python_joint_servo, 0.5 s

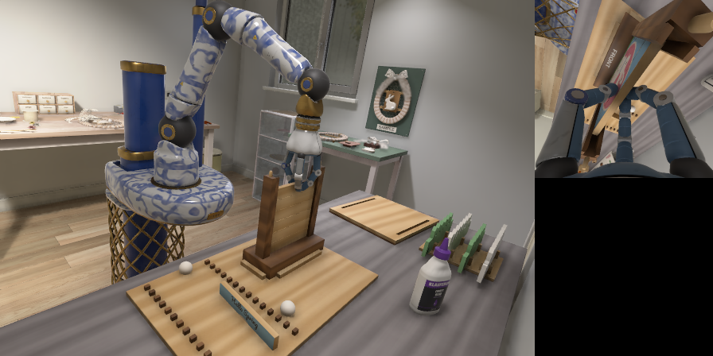R joints -29 16 -17 105 6 59 10, 469 109 1019, 0 0 -100, 100 0 0, 9, tips 0 -18 146, 8 6 143, -7 6 144. Torso joints 531. Base. Camera 908 -501 1277, -64 71 -31, 71 69 11
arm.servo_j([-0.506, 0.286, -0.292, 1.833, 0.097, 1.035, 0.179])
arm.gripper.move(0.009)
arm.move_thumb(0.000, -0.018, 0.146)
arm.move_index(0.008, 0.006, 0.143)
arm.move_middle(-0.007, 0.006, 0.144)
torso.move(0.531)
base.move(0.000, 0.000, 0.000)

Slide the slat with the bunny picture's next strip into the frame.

arm.servo_j([-0.506, 0.286, -0.292, 1.835, 0.096, 1.032, 0.180])
arm.gripper.move(0.028)
arm.move_thumb(0.000, -0.027, 0.146)
arm.move_index(0.018, 0.012, 0.145)
arm.move_middle(-0.018, 0.012, 0.145)
